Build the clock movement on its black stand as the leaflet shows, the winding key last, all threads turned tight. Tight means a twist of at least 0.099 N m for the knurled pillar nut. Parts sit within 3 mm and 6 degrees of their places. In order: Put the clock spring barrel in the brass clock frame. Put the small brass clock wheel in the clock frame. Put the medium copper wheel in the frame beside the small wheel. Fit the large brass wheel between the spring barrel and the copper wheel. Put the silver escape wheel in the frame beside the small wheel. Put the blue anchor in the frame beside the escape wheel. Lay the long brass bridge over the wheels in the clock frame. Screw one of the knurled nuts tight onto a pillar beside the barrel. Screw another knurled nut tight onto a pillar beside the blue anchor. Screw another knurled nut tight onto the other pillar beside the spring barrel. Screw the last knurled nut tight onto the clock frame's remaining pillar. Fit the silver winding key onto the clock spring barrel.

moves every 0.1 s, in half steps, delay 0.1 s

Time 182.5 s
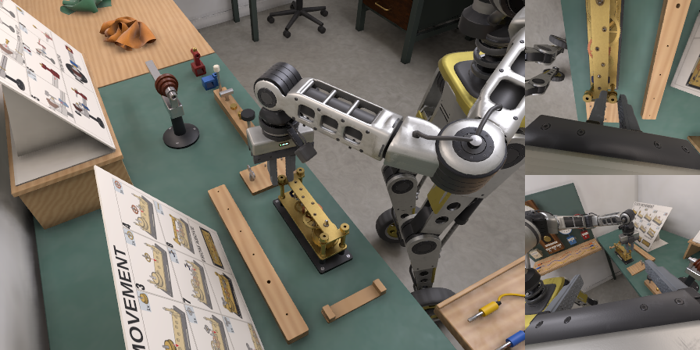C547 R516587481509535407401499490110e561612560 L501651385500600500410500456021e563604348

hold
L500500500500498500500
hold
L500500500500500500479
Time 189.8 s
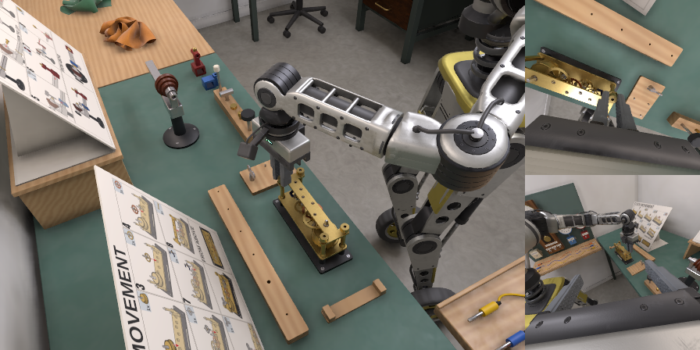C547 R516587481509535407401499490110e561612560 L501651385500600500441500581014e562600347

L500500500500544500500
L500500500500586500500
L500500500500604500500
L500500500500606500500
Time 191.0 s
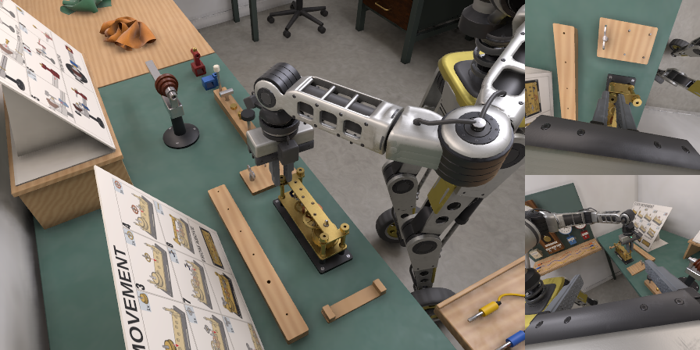C547 R516587481509535407401499490110e561612560 L501651385500600500599500517014e562596346

L501500501500608500500
L501500501501608499500
L501500501501606499500
L500500500500600500500
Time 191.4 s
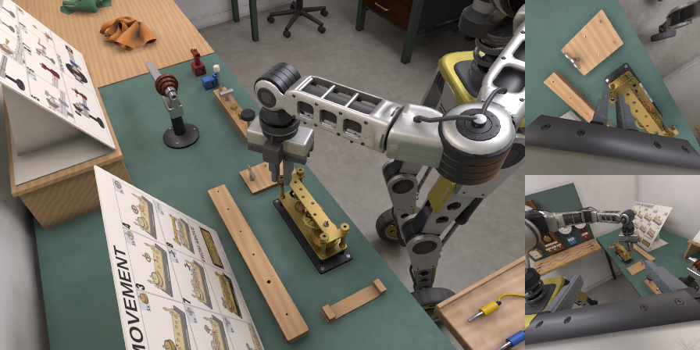C547 R516587481509535407401499490110e561612560 L501652385500600500581500441014e561594345

L500500500500564500500
L500500500500524500500
hold
hold
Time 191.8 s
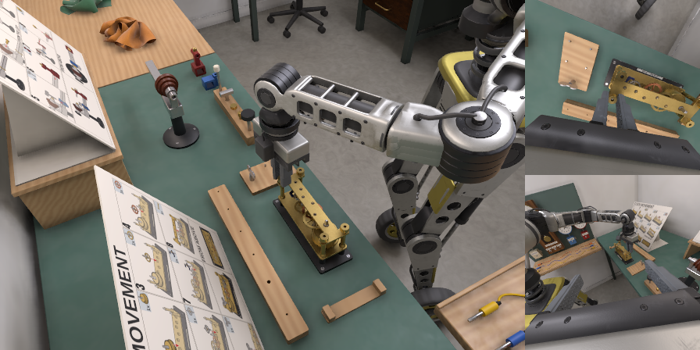C547 R516587481509535407401499490110e561612560 L501652385500600500554500416015e561594345

L500500500500500500510
L500500500500500500505
hold
hold
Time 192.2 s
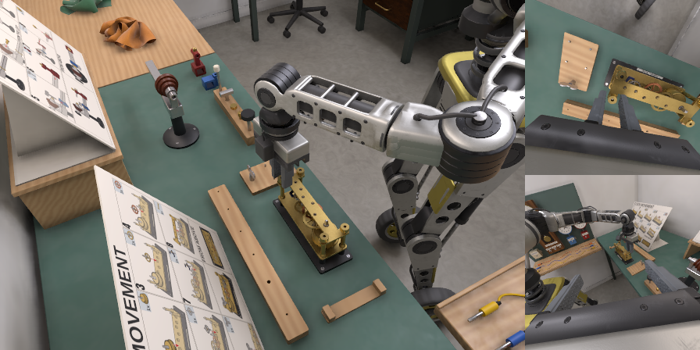C547 R516587481509535407401499490110e561612560 L501652385500600500553500415020e561594345

hold
L500494500
L500486500
L500478500
L497474503500494500500
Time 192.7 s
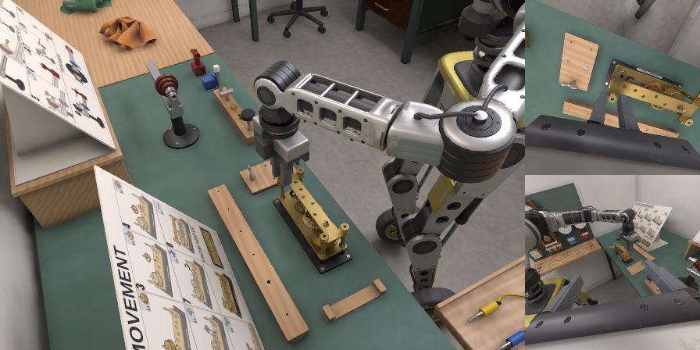C547 R516587481509535407401499490110e561612560 L501649385500600500553500415020e561593345

L485476513509464503500
L471482524520432505500
L462492533525416502500
L457498539527414501500e487508513
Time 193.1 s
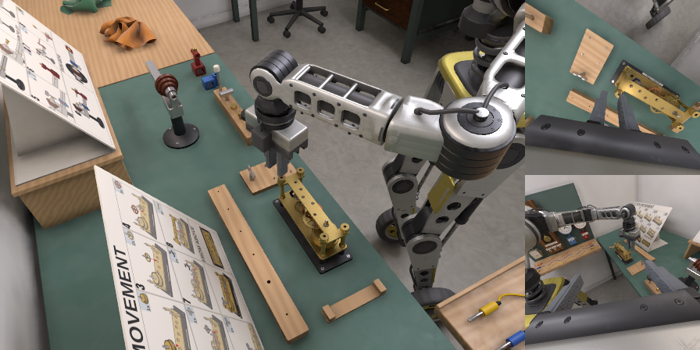C547 R516587481509535407401499490110e561612560 L498645388497600507574507433020e561593346

L458502537528416497500
L466506532531416494500
L476514524532416490500
L483518514532422487500
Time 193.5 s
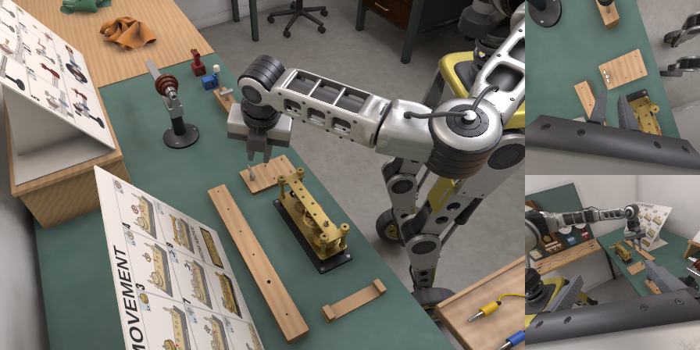C547 R516587481509535407401499490110e561612560 L488646396488596526599512501020e559597348

L490522507525440488500
L496524504517460491500
L500518503510480496500
L499512501
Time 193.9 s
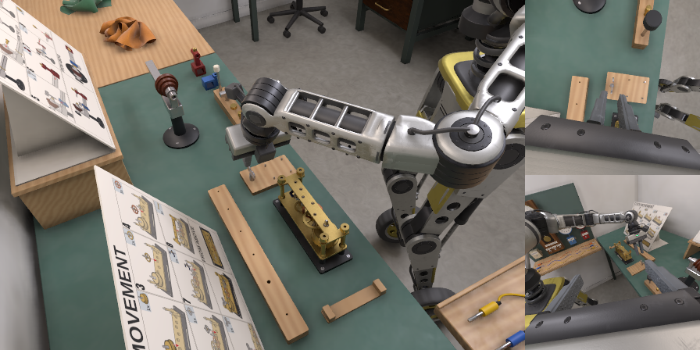C547 R516587481509535407401499490110e561612560 L487650398484592536592501539020e561600347

L500506500
hold
hold
hold
hold
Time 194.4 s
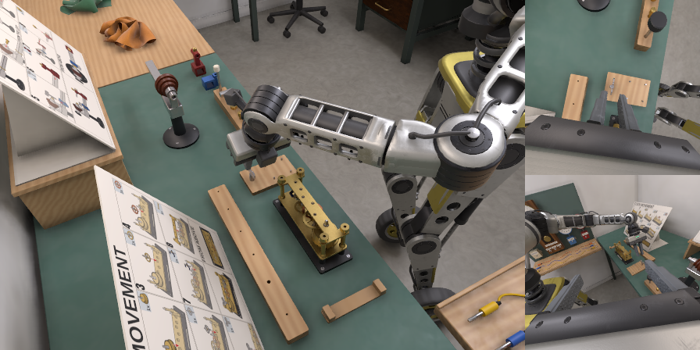C547 R516587481509535407401499490110e561612560 L487652398483591537591500541020e562601347

L496518507
L493536516500498500500
L492542517500496500500
L495538514
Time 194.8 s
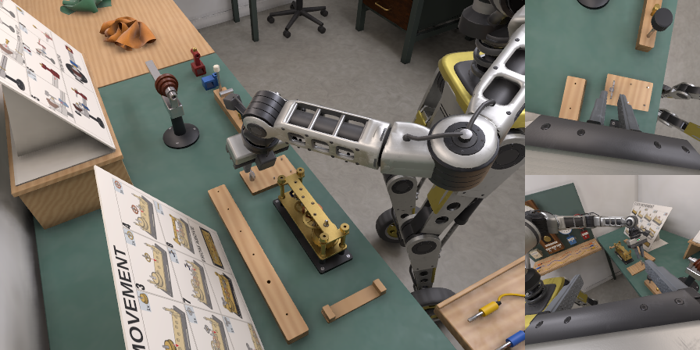C547 R516587481509535407401499490110e561612560 L485658400483591537590500543020e560603350

L496532513
L496526510
L497516506
hold
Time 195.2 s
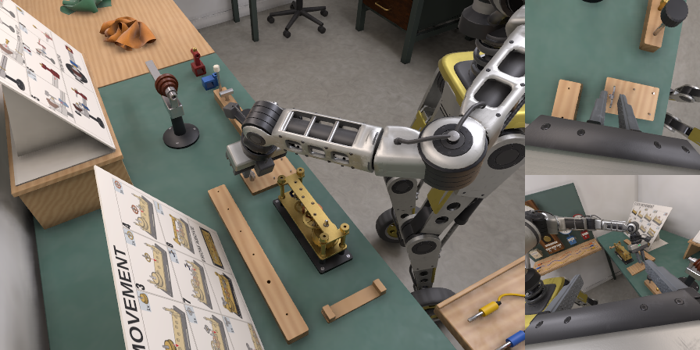C547 R516587481509535407401499490110e561612560 L484663403482591537590500543020e559606352

hold
hold
L500498500500500500480
hold
hold
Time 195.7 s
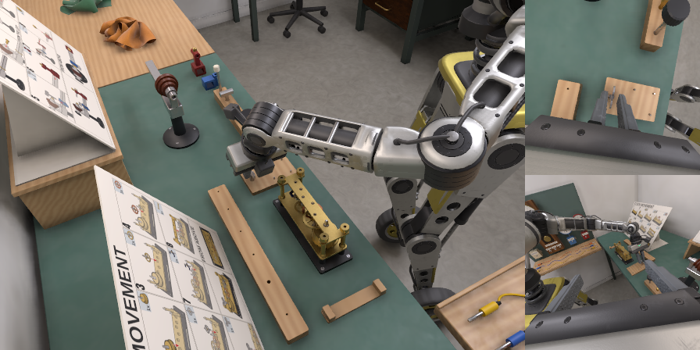C547 R516587481509535407401499490110e561612560 L485663403482591537590500543003e559606352

hold
L499492499
L499480499
L500464500
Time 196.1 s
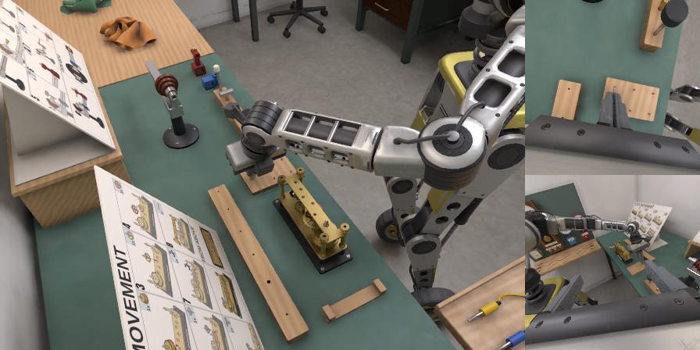C547 R516587481509535407401499490110e561612560 L484661402482591537590500543002e559605352

L500448500
L501430499
L504414496
L518418479
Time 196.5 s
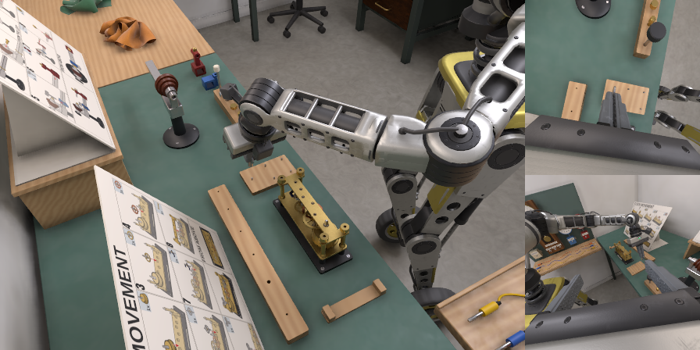C547 R516587481509535407401499490110e561612560 L485647402482591537590500543002e559599349

L539440451
L556468429
L563486419
L565498419
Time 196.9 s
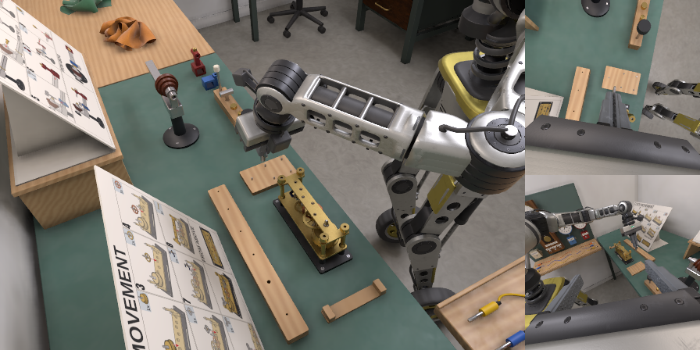C547 R516587481509535407401499490110e561612560 L496638388482591537590501543002e571594338

L564500420
L564502420
L564500417
L563500421
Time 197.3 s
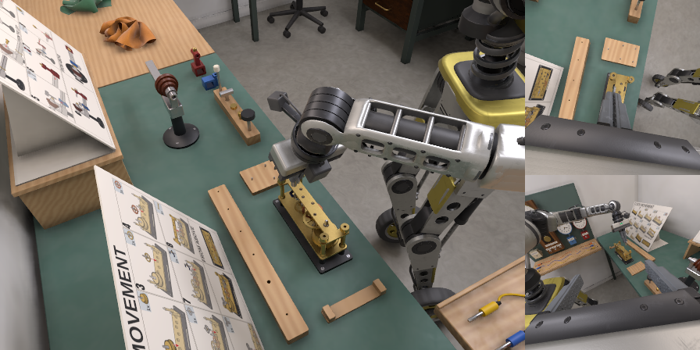C547 R516587481509535407401499490110e561612560 L510638370482591537590500543002e589589329

L556500429
L542506446
L524516470
L511518486
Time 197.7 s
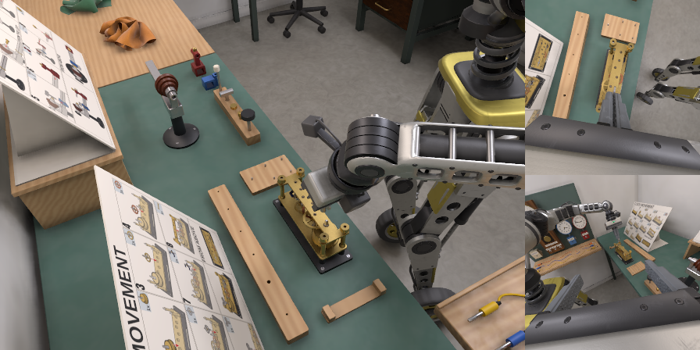C547 R516587481509535407401499490110e561612560 L519639359482591537590500543002e599583327

hold
hold
hold
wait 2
L501508501
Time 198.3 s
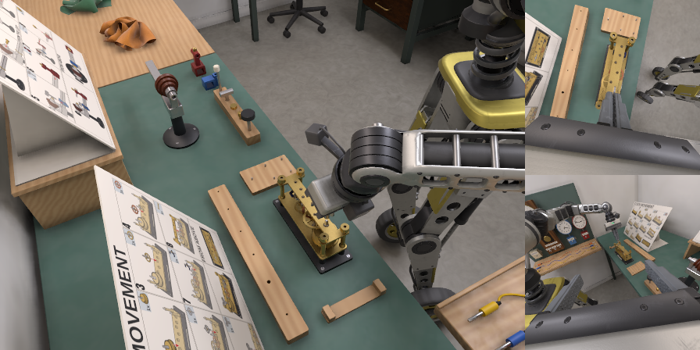C547 R516587481509535407401499490110e561612560 L519640358482591537590500543002e600583326

L501516501
L500518500
L499514499
L500512500
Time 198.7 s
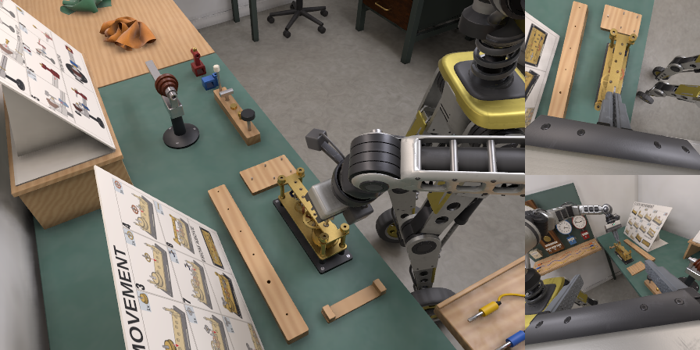C547 R516587481509535407401499490110e561612560 L519644358482591537590500543002e600584326

L500512500
L499512501
L499510501
L500506500
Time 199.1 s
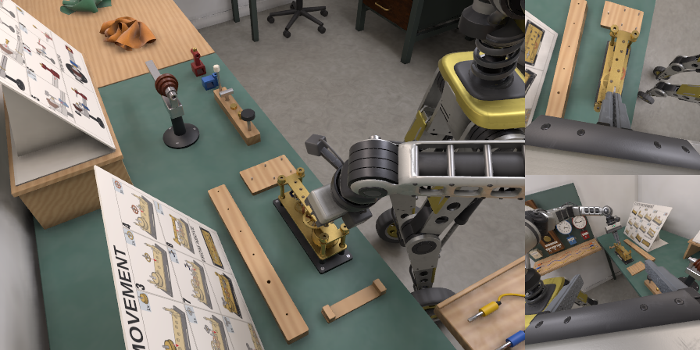C547 R516587481509535407401499490110e561612560 L519646358482591537590500543002e600584326

hold
hold
L500502500500500500518
hold
hold
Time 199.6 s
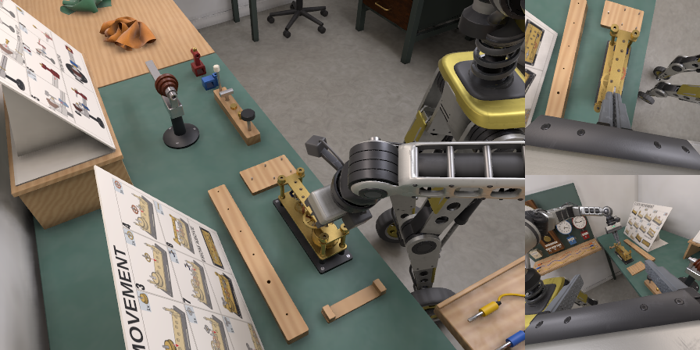C547 R516587481509535407401499490110e561612560 L520646358482591537590500543016e600584326

hold
L500492500
L500476500
L504460501
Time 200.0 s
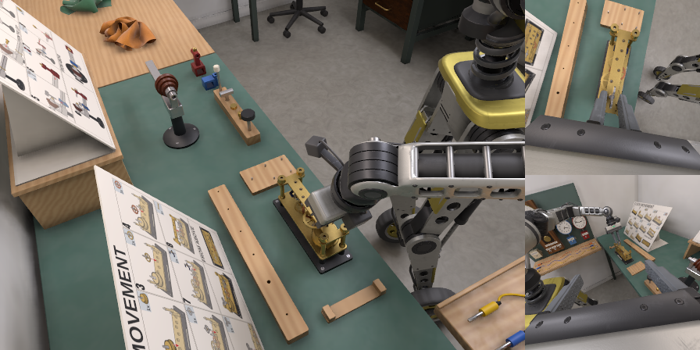C547 R516587481509535407401499490110e561612560 L520646358482591537590500543020e600584326

L511448503
L524436504
L535422507
L543416508
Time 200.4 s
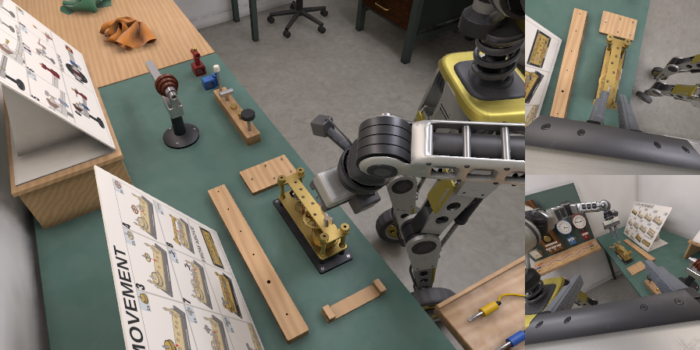C547 R516587481509535407401499490110e561612560 L523633359482591537590500543020e605578326

L541418507
L534434505
L521456504
L511476503
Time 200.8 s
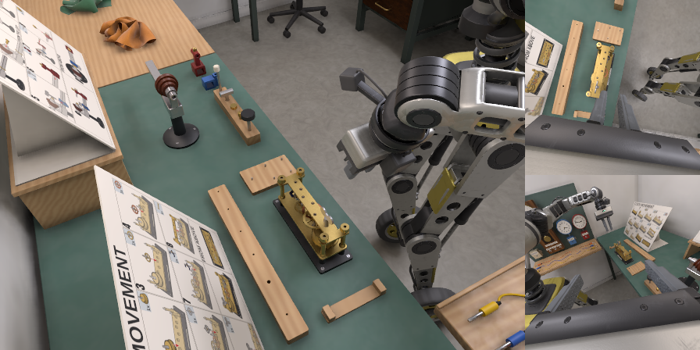C547 R516587481509535407401499490110e561612560 L531618360482591537590501543020e611574326

hold
hold
hold
L500500500
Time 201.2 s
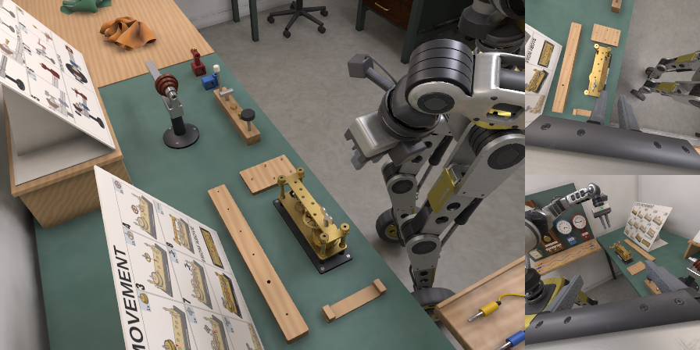C547 R516587481509535407401499490110e561612560 L532615360482591537590500543020e613573326

hold
hold
hold
hold
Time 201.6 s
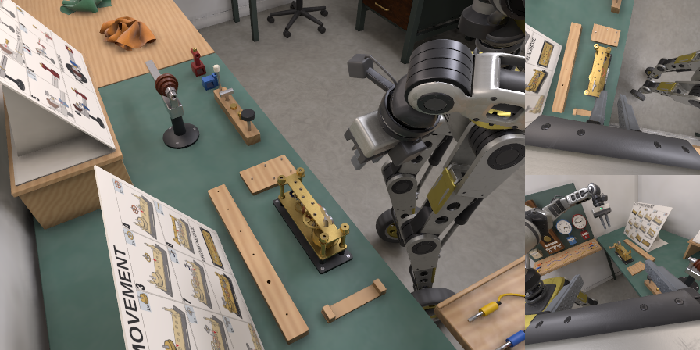C547 R516587481509535407401499490110e561612560 L532615360482591537590500543020e613573326

hold
hold
hold
hold
